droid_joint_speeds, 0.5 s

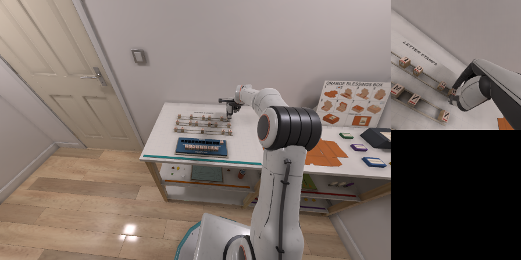R joints -9 33 80 -8 35 -11, 799 145 42, 0 -1 -100, 98 19 0, 8, tips 21 44 177, 22 83 179, 9 62 105, -14 57 94, -30 56 84. Torso joints 363. Base. Camera 21 179 633, 69 19 -70, 27 -96 0

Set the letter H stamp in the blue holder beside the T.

[-0.01, -0.14, 0.03, -0.06, 0.13, -0.01, 1.00, 0.002, 0.017, -0.004, 0.005, -0.014, -0.004, 0.000, 0.001, -0.016, 0.000, -0.001, -0.015, 0.002, 0.002, -0.012, 0.000, 0.000, 0.000, 0.000]
